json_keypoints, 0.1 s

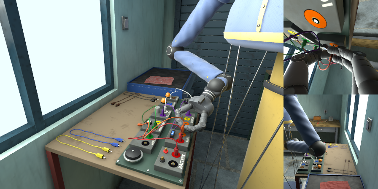R 359 -17 64, 71 45 -54, -63 74 -22, 0, tips 0 -11 160, 15 0 157, -15 16 163. Base. Camera 600 581 453, -10 -93 -36, -99 10 1
{"arm": {"points": [273.9, -71.2, 129.0, 365.8, -24.7, 66.6, 353.2, -9.8, 62.2], "thumb": [0.0, -11.5, 160.2], "index": [15.2, 0.0, 157.3], "middle": [-15.2, 15.5, 162.9]}, "base": [0.0, 0.0, 0.000]}

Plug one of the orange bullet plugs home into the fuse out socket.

{"arm": {"points": [274.0, -71.7, 126.9, 366.1, -25.3, 64.7, 353.2, -10.2, 60.3], "thumb": [0.0, 0.6, 152.0], "index": [15.2, -2.6, 155.6], "middle": [-15.2, -0.9, 154.4]}}
